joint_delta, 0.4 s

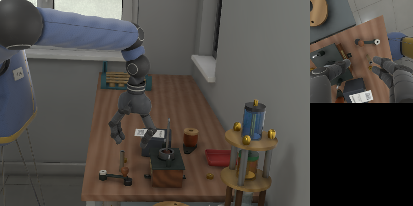R joints 131 54 -124 124 -73 23 -5, 613 -302 142, -4 11 -99, -95 31 7, 61, tips 0 -42 177, 15 41 178, -15 41 178. Torso joints 531. Base. Camera 702 -1702 737, -1 95 -31, 100 3 6

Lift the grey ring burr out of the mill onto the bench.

R474493488383526546270501t500500500i500500500m500500500 B500500500
